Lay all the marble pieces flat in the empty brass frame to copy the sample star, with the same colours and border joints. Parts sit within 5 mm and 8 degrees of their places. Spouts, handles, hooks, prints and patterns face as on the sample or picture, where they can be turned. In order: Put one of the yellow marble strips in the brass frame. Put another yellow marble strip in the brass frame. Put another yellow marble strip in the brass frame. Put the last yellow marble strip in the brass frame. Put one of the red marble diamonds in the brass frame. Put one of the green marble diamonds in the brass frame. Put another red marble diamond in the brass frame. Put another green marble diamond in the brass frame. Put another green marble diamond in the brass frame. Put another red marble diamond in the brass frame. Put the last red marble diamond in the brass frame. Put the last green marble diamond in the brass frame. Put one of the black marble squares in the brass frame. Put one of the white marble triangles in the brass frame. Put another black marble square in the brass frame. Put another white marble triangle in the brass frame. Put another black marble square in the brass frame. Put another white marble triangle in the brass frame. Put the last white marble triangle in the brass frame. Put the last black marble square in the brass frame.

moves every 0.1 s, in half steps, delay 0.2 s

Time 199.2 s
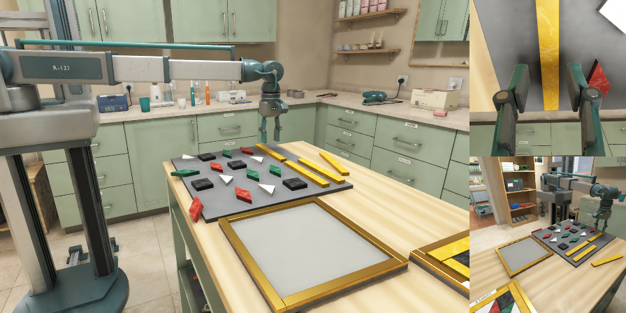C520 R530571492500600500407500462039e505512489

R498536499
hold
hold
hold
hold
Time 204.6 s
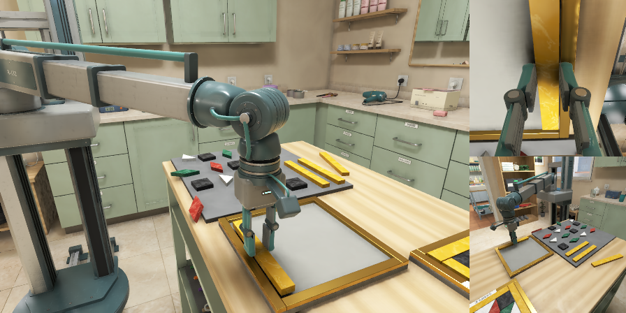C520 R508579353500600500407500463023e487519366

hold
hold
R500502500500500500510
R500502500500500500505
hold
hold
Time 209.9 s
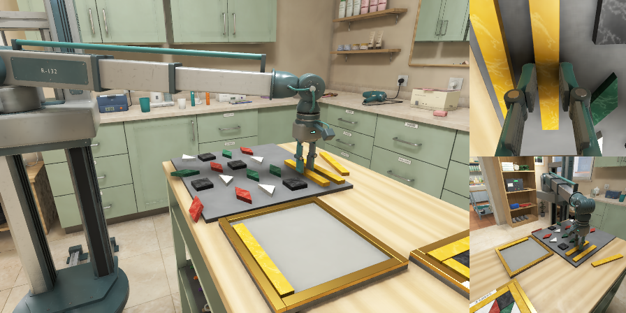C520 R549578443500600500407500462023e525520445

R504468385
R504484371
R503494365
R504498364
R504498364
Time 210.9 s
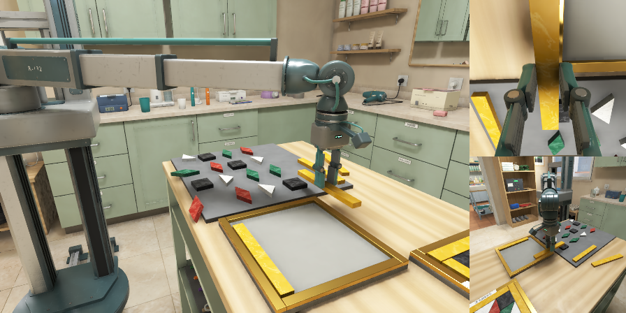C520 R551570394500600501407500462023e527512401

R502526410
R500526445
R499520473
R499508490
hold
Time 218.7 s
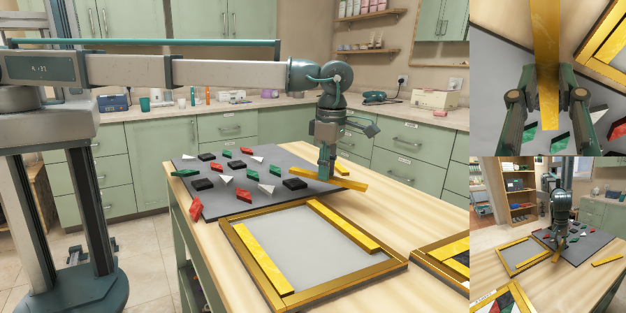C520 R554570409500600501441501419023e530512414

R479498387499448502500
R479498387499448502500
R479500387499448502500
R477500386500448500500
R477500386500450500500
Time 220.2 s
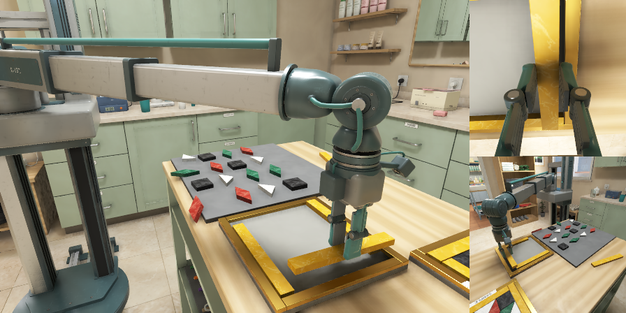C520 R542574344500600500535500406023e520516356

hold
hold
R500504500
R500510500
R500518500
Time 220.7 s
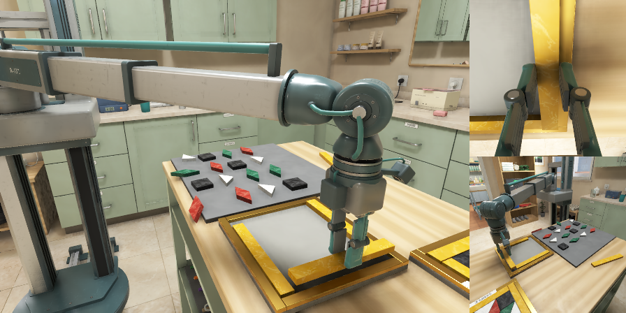C520 R542575343500600500537500407023e520517355

R500524500
R500524500
R500520500
hold
hold
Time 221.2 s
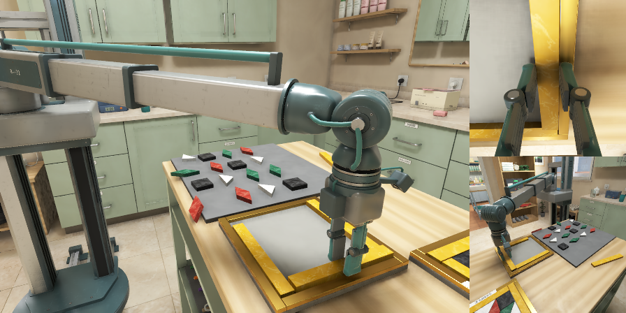C520 R542579343500600500537500407023e520520355

hold
R500500500500500500510
R500500500500500500505
hold
hold
hold
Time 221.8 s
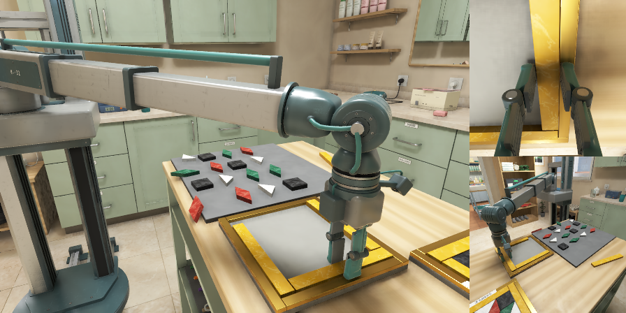C520 R542580343500600500537500407028e520521355

hold
R501480503500500500511
R504460512500498500500
R513444545500490500500
R522446582500482500500
R534462616500472500500
R540478632500464500500
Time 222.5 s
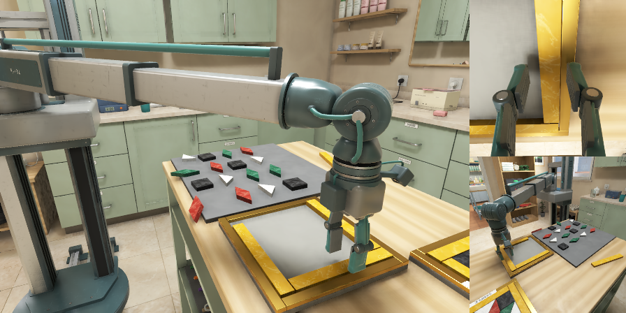C520 R543574346500600500539500408039e521515360

R541488637500460500500
R541496637500458500500
R541498640500456500500
R541500640502456501500
R541500640502456501500
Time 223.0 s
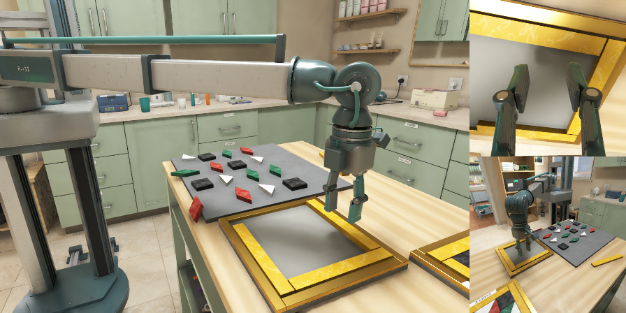C520 R550570372500600500561500421039e528512384

R541500640503458499500
R541500640501458498500
R541498640501458498500
R540498639500458500500
R541498637500458500500
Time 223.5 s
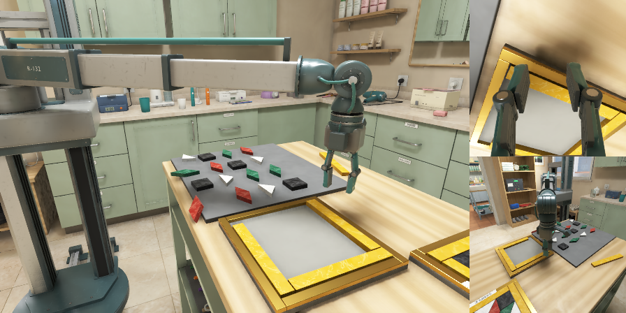C520 R558570398500600501580500440039e534512404

R541500640500458500500
R541500640500458500500
R541500640500458500500
R542500639500458500500
R542500639501456498500
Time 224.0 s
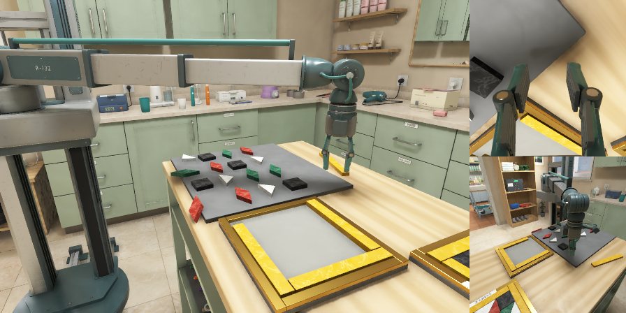C520 R566570426500600500594500466039e541512429

R541500640501456498500
R540502639501458498500
R539506634500462500500
R532516610502472501500
R525524581
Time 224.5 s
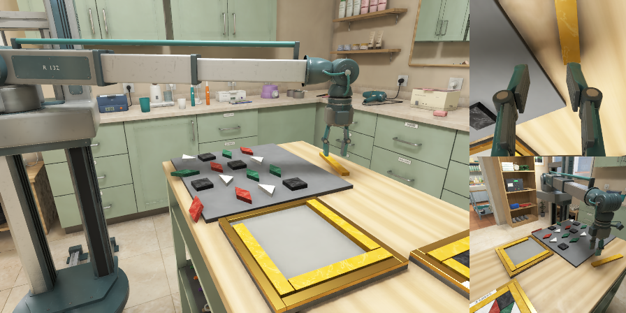C520 R575570456500600500600500498039e550512459

R514522548
hold
hold
hold
hold
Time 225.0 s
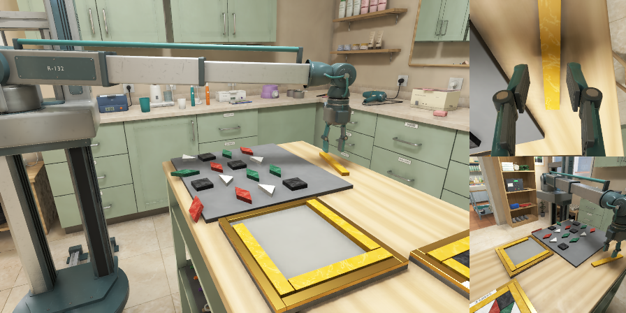C520 R579574470500600501600500507039e554515469

R503522499498498499500
R506542499
R507556500
R506554499
R503536499
R500518500
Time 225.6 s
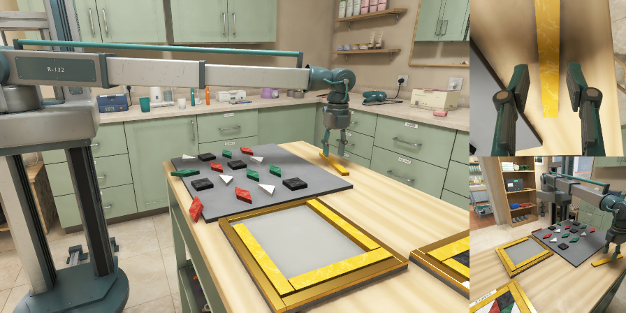C520 R579578470500600500600500508039e554520469

hold
hold
hold
R500500500500500500476
hold
hold
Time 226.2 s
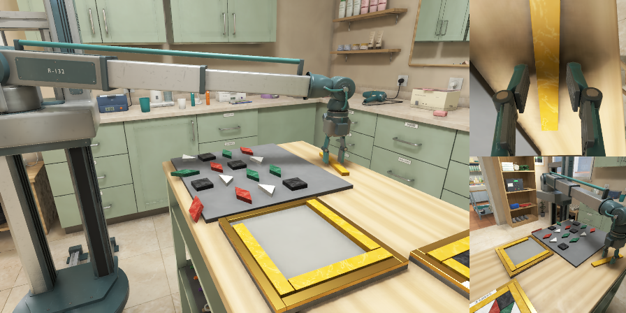C520 R580583470500600500600500508039e555524469

hold
hold
hold
hold
hold
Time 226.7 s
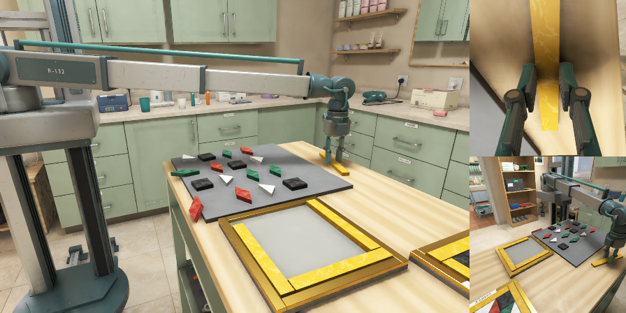C520 R580583470500600500600500508023e555524469

R500498500
R500480500
R498458496500502500500
R484434480500506500490
R467424459500510500500
R447440431500522500500
R433464412500534500500
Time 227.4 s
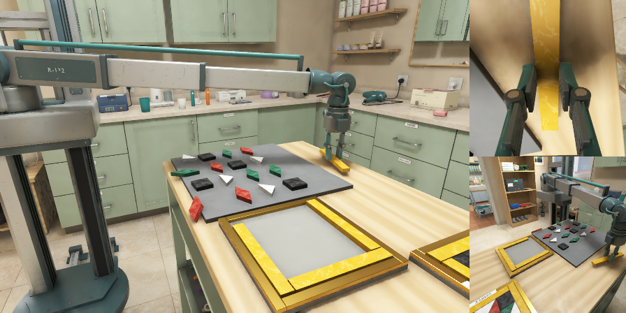C520 R579577468500600500600500507023e553516467

R425484400500544500500
R422494398500548500500
R420498396500548500500
R422500398500548500500
R422500398500548500500
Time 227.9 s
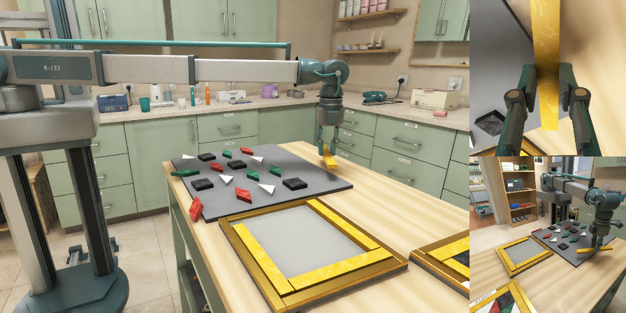C520 R567571452500600500599500485023e542512453

R423500396499550502500
R422498398499550502500
R421498395499548502500
R421500395500548500500
R420500396500548500500
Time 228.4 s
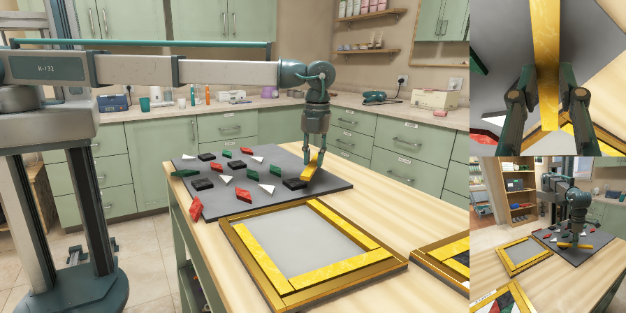C520 R550571430500600500586500450023e523512432

R422500398500550500500
R422498398500548500500
R422498398500548500500
R421500395500548500500
R422504398500548500500
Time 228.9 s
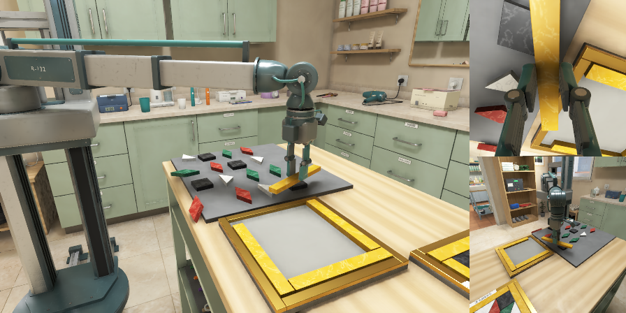C520 R534571409500600500565500424023e508512413

R425510400499544502500
R439520419499534502500
R455526441499522502500
R474522466
R488514485500504500500
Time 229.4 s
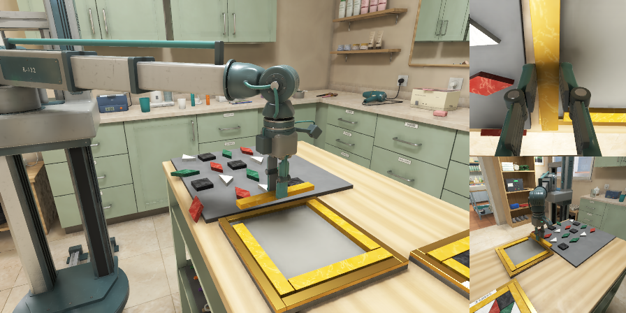C520 R520572391500600500541500409023e497514400

hold
hold
hold
R503502499
R503504499500498500500
R503508499
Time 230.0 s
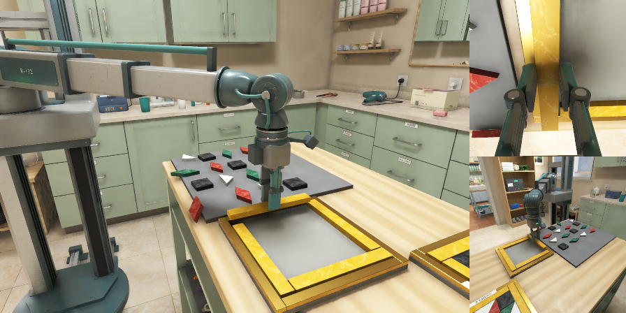C520 R517575387500600500537500407023e494516396

R503510499
R500516500
R500522500
R500522500
R500518500
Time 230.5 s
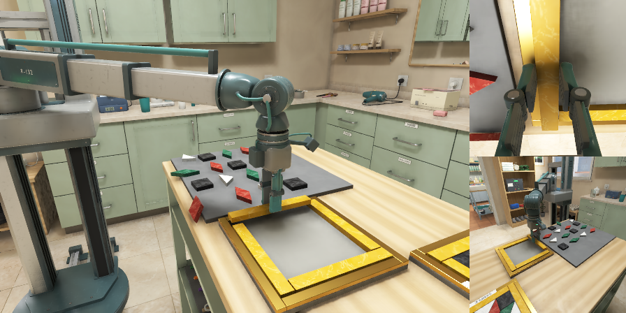C520 R518577386500600500537500407023e495518396

hold
hold
hold
hold
R500500500500500500510
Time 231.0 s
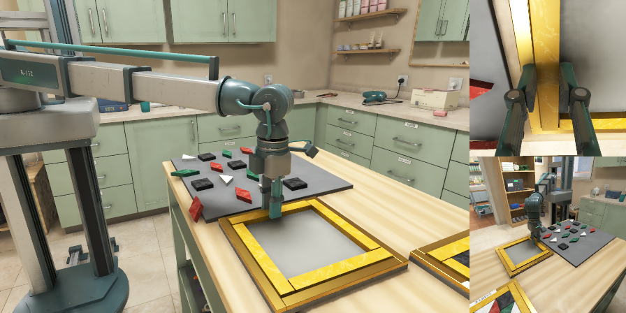C520 R518580386500600500537500407023e495521396

R500500500500500500506
hold
hold
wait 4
R499478504500500500521
R498456513500502500500
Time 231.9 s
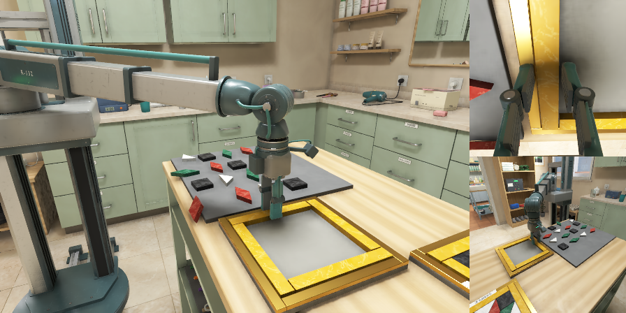C520 R518580386500600500537500407029e495521396

R496436545500510500500
R492434581500520500500
R489446618500530500500
R489466636500536500500
R488482645500540500500
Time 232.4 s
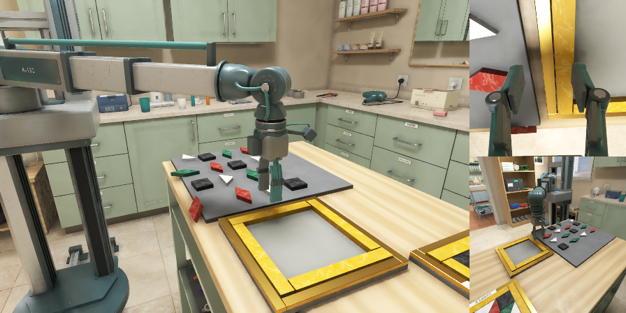C520 R517571394500600500532500405050e494514401

R488492648500540500500
R487498650500540500500
R487500650502540501500
R485500649502542501500
R485500649502542501500
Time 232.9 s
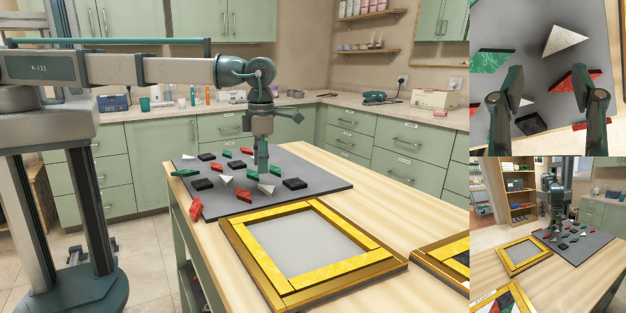C520 R515568423500600499505499400050e490510426

R487500650500542500500
R487500650501540498500
R487500650501540498500
R487500650503540499500
R487500650502542501500
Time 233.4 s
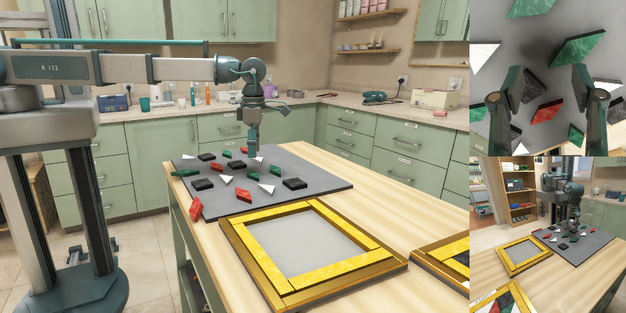C520 R512568456500600499474500403050e486510457

R487500650502542501500
R488504648500540500500
R487508643500538500500
R489518618500528500500
R492524588502518501500
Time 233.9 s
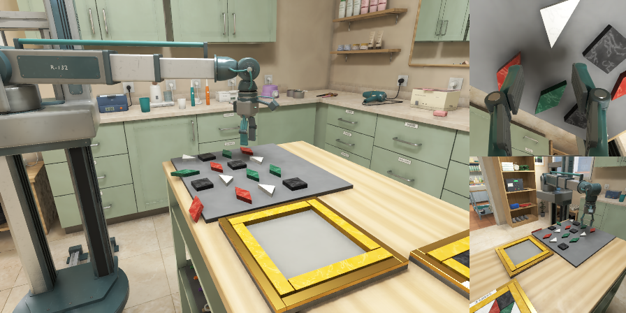C520 R509568483500600500450500413050e485510478

R496520550503510499500
R498512525
hold
R501502503500500500500
hold
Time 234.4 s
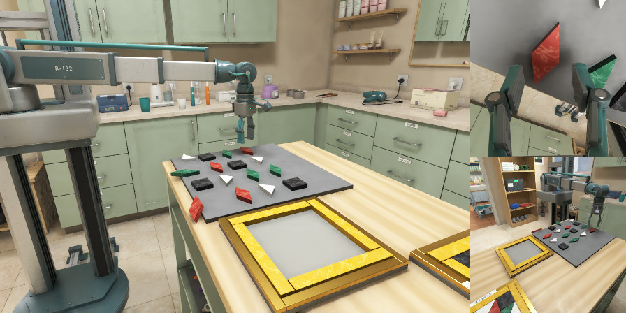C520 R508571497500600500441500419050e483513493

hold
R500522500
R502542501
R503554499
R504552501
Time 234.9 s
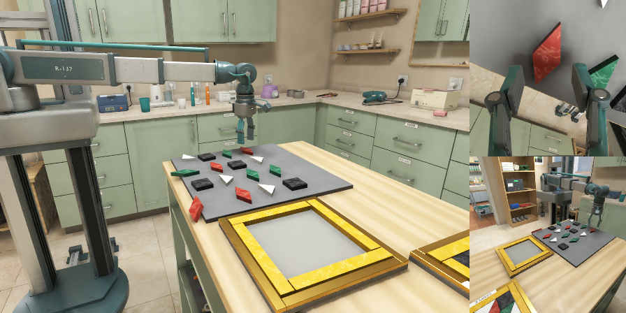C520 R508573497500600500441500419050e483513493

R503534499
hold
hold
hold
hold
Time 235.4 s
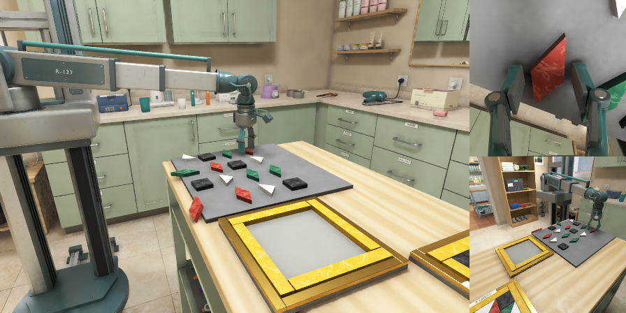C520 R508581497500600500441500419050e484521493

R500500500500500500476
hold
hold
hold
hold
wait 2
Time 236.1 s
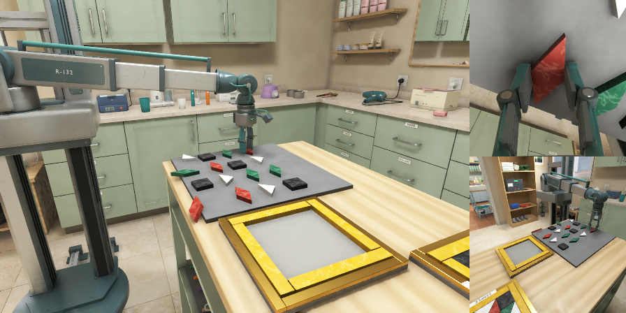C520 R508581497500600500441500419033e484521493

R500500500500500500491
R500488500
R500466500
R504448476
R510444437500504500500
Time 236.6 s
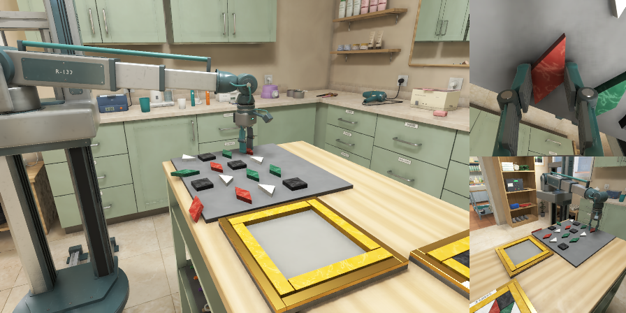C520 R508579497500600500441500419033e484520493

R518456397500510500500
R522474368500516500500
R526490356500518500500
R526498352500520500500
R526500352500520500500
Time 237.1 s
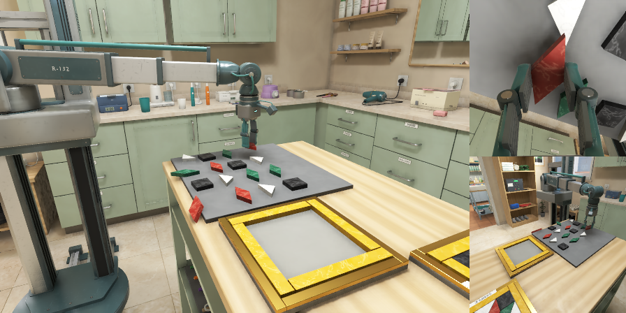C520 R512571479500600500436500423033e487513477

R526500352500522500500
R526500352498522499500
R526500352498522499500
R526500352498520499500
R526500352500520500500
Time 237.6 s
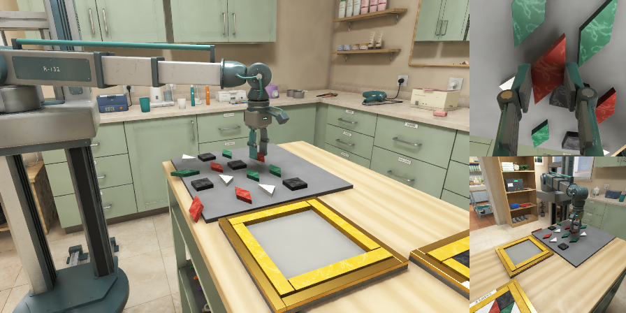C520 R517571449500600501425500434033e492513451

R526500352500520500500
R526500352500520500500
R526498352498522499500
R526498352497522501500
R526498352497522501500
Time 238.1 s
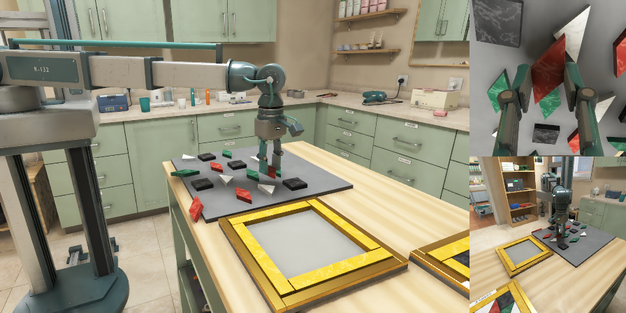C520 R522571423500600501417501444033e497513430

R526500352500520500500
R525502354500520500500
R525506354500520500500
R521516370500518500500
R517526398
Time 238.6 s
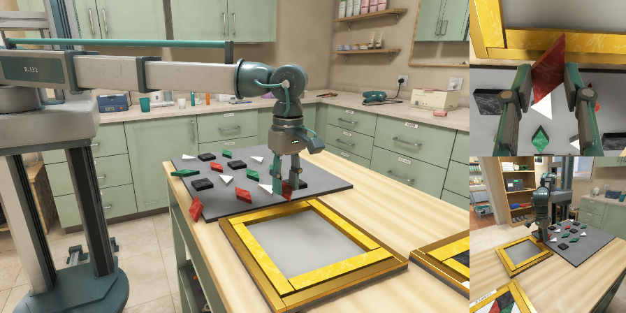C520 R528571390500600501409500458033e504513398

R512530436
R506520466498502499500
hold
hold
R500500500
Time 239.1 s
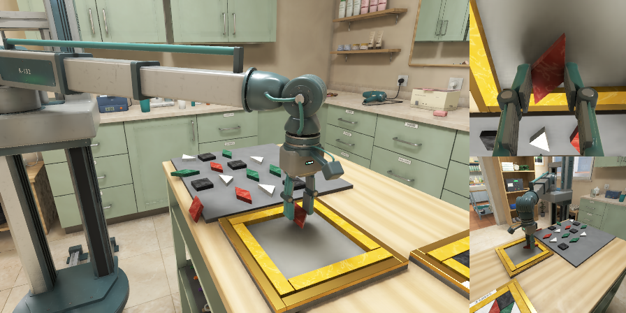C520 R530576376500600501407501462033e507517386

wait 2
R499506502499500502500
R496512502499502502500
R496518502
R499520502
R500522500
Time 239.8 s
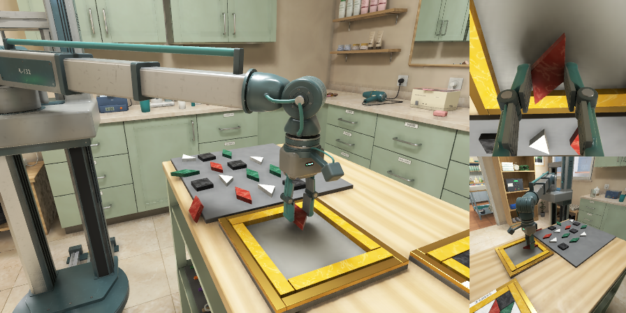C520 R530577376500600500407500463033e507518386

R502524501
R500518500
hold
hold
hold
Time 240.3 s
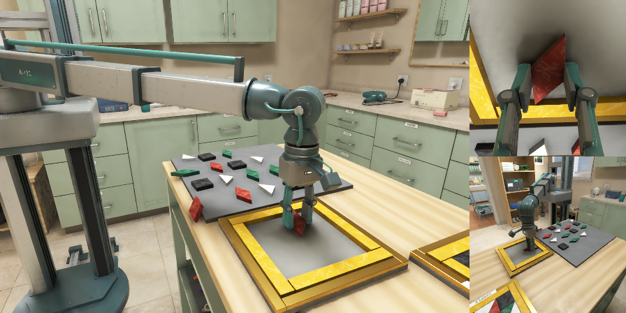C520 R530581376500600500407500463033e507522386

R500502500500500500510
R500502500500498500506
hold
hold
hold
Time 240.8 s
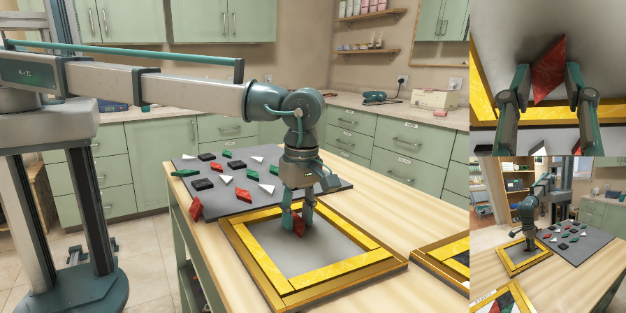C520 R530581376500600500407500463040e507522386

hold
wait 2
R499480502500500500511
R497458508
R488436536498494499500
R479428568498488499500
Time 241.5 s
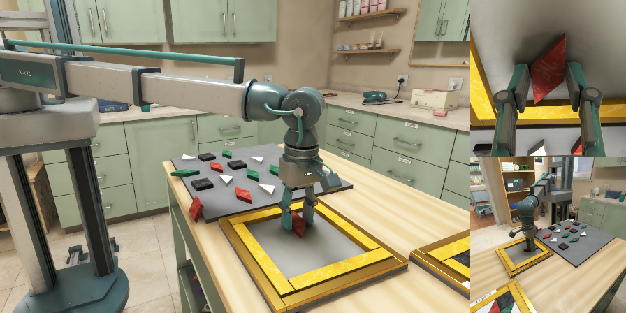C520 R530580376500600500407500463041e507522386

R470438600500482500500
R463456617500478500500
R461476628500478500500
R459488634500476500500
R458496635502476501500
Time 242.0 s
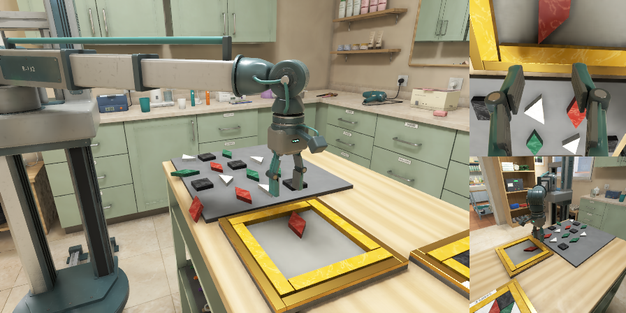C520 R524568395501600499412500452050e500510403

R458500635502476501500
R459502634502476501500
R458502635500476500500
R459504634500476500500
R461508628500478500500
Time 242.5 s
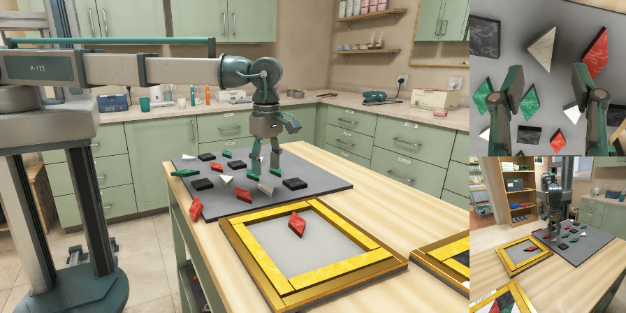C520 R516568422500600499421500438050e491510427

R467518603502484501500
R476524575502488501500
R487520544
R494512520
hold
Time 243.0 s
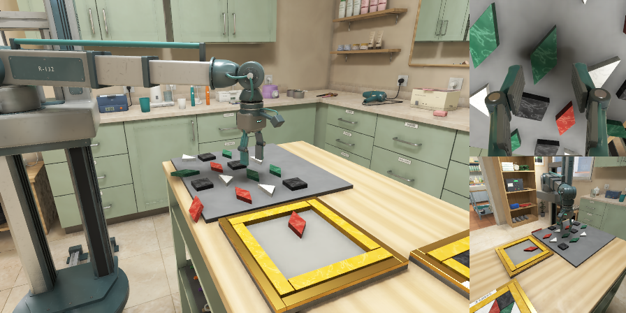C520 R510571441500600499429500430050e485512445

hold
hold
R500522500
R500542500
R500556500
R500552500
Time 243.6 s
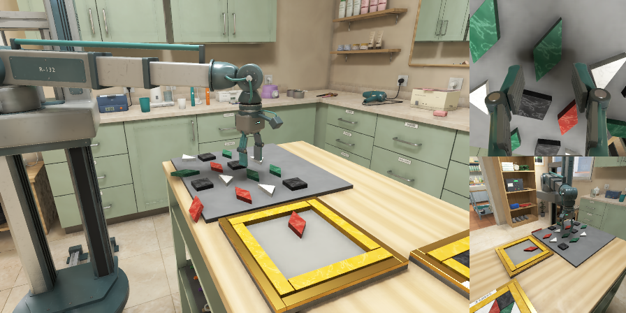C520 R510573442500600500429500430050e485515445

R500534500
hold
hold
hold
hold
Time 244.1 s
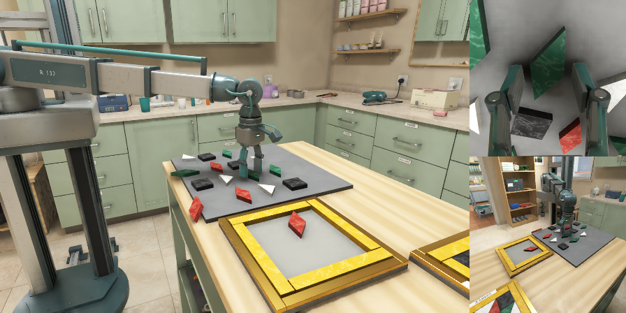C520 R510581442500600500429500430050e485521445

R502500501500500500476
hold
hold
R500500500
hold
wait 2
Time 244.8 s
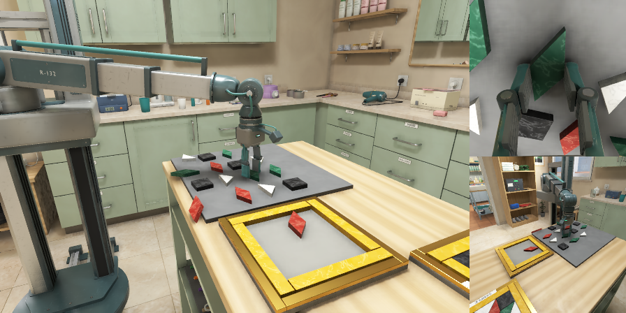C520 R510581442500600500429500430033e485521445

R500500500500500500491
R500490500
R500470500
R502452479500498500500
R508444445500494500500
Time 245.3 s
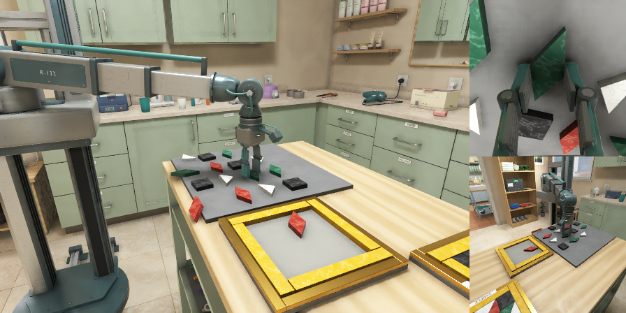C520 R510580442500600500429500430033e485520445

R514454406500488500500
R519470381500482500500
R519486366500478500500
R520496362500476500500
R521500360498476499500
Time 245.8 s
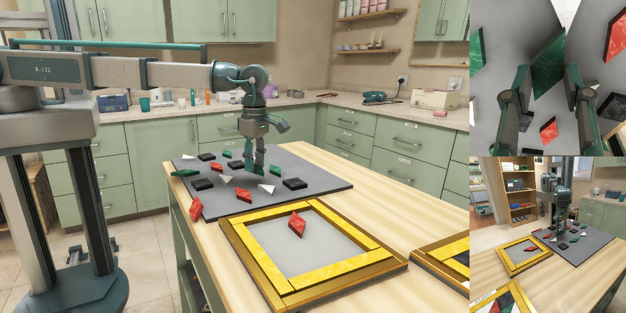C520 R512571428500600500434500425033e487513435

R522500359498476499500
R522500359498476499500
R521500360500476500500
R521502360500478500500
R521506363500478500500
